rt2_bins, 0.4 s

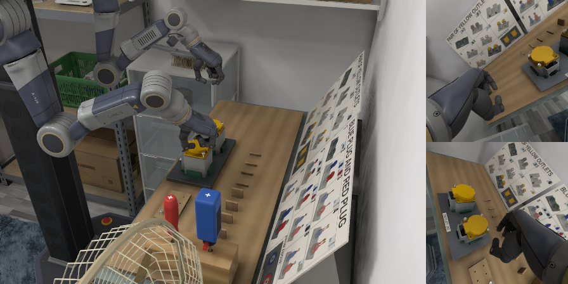R 487 -72 139, -9 5 -100, 75 66 -4, 8, tips 17 31 106, 18 63 108, 6 43 74, -10 40 66, -22 39 60. L 400 261 162, 0 0 -100, -100 0 0, 6, tips 18 -32 107, 18 -62 108, 6 -44 74, -10 -40 66, -22 -39 59. Base. Camera 817 -887 743, -28 78 -55, 95 33 -1

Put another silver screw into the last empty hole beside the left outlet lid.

0 113 82 134 125 120 71 233 128 128 128 128 128 128 128 128 128 128 128 128 128 128 128 128 128 128 128 128 128 238 128 128 128 128 128 128 128 128 128 128 128 128 128 128 128 128 128 128
